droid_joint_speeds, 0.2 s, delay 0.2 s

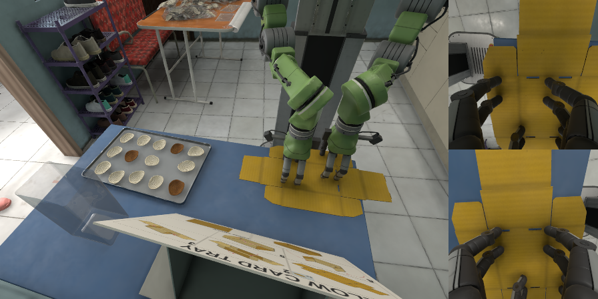R joints -19 -20 65 53 139 121 -23, 455 -67 15, 0 0 -100, -100 -2 0, 69, tips 18 -43 145, 18 42 145, -18 43 145, -18 -43 145. L joints -25 -18 48 76 131 133 -24, 411 46 16, -1 0 -100, 100 1 -1, 71, tips 18 43 146, 18 -44 146, -18 -45 145, -18 44 145. Torso joints 707. Base. Camera 901 -126 555, -65 -21 -73, -26 96 -5

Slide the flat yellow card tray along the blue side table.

[-0.03, -0.15, 0.05, 0.12, -0.02, 0.03, 0.06, 0.43, 0.000, 0.000, 0.000, 0.000, 0.000, 0.000, 0.000, 0.000, 0.000, 0.000, 0.000, 0.000, -0.02, -0.07, 0.05, 0.02, -0.04, 0.08, -0.05, 0.45, 0.000, 0.000, 0.000, 0.000, 0.005, -0.001, 0.000, 0.000, 0.000, 0.000, -0.005, 0.003, 0.000, 0.000, 0.000, 0.00]
